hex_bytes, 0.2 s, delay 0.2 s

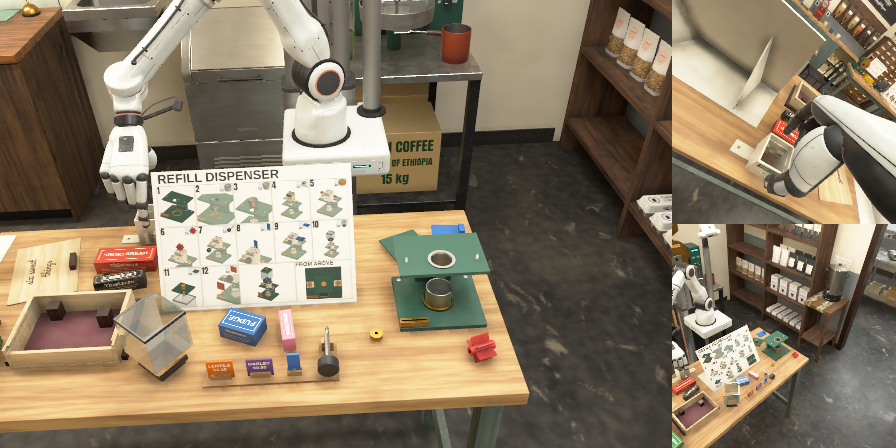R -474 839 1189, 1 100 0, 5 0 -100, 60, tips 21 11 176, 21 122 178, 9 62 105, -14 57 94, -30 56 85. Base. Camera 940, -2 61 80, 100 3 0

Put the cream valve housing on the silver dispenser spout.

8067FC8318008008008FA800800800800800800800800800800800800800800800800800800
